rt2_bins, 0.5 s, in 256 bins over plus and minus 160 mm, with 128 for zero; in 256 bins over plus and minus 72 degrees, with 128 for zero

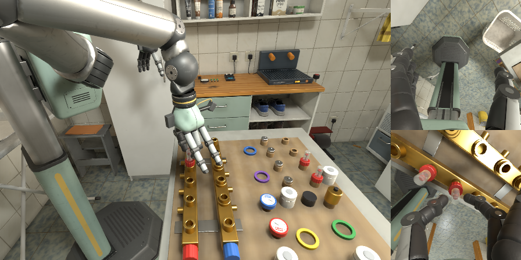R 172 -536 135, 1 0 -100, -14 -99 0, 24, tips 0 -22 145, 23 101 131, 0 20 146, -23 100 132. L 408 -48 239, 0 0 -100, 0 -100 0, 126, tips 0 76 145, 23 -74 147, 0 -74 147, -23 -74 147. Base. Camera -132 -881 482, 60 61 -52, 70 -71 -4

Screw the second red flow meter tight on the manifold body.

0 128 128 128 128 128 132 213 128 130 128 128 128 128 128 127 128 128 128 129 128 128 128 128 128 128 0 128 128 128 128 128 128 128 128 128 128 128 128 128 128 128
